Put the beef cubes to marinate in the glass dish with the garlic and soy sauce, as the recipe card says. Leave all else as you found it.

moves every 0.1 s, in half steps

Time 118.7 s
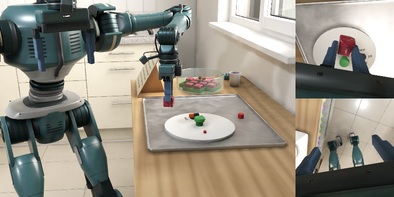C518 R452542449500600499417500444110e378500449 L516593535500600499523501597029e531531611

L540502610502508499500
L538502611502508499500
L538500611503510501500
L538500611503510501500
L541500612502510499500e406546568
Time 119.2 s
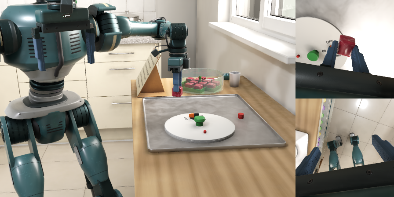C518 R452542449500600499417500444110e378500449 L527594566500600499532501595029e510546639

L538502611502508499500e409528559
L538500611502508499500e416506550
L538500611502508499500e425486542
L540500610500510500500e434478533
L538500611500510500500e441482526
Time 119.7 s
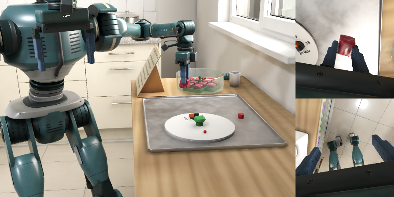C518 R452542449500600499417500444110e377499449 L537594595500600499540501592029e489547652

L537500609502510499500e452496517
L535500609502508499500e458502513
L530500612502510499500e463500509
L523500613500510500500
L513500613500510500500
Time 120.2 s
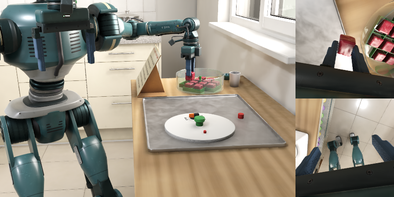C518 R452542449500600499417500444110e377499449 L545594621500600500547500588029e477546656

L506500613502510499500e469492508
L500500614502510499500e473498506
L496500615502508499500e474496505
L493500611500508500500e483490504
L494500604500508500500e489492502
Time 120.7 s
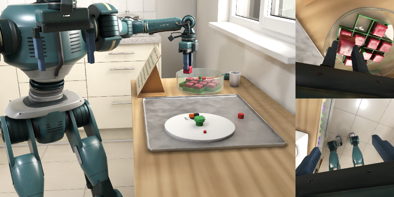C518 R452541449500600499417500444110e377499449 L545594654500600500554500584029e471544657

L494500580502508499500
L496500553
L497500525
hold
L502500499
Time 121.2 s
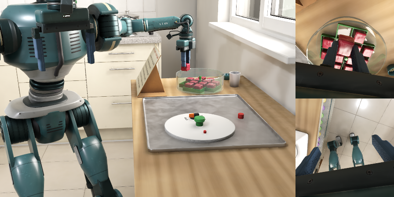C518 R452542449500600499417500444110e377499449 L544594667500600500557500582029e470543657

hold
hold
hold
L502512499
L501528497
L501552497
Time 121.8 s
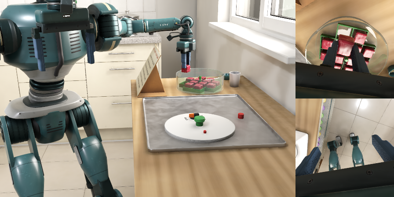C518 R452542449500600499417500444110e377499449 L545595667500600500557500582029e470544657

L500568496e500532496
L501574497e503538493
L500568500
L500548500
L500528500
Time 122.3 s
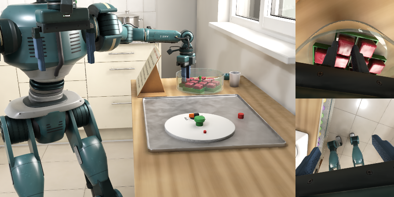C518 R452542449500600499417500444110e377499449 L545613666500600500557500582029e471551656

L500512500
hold
hold
L500500500498500501509
hold
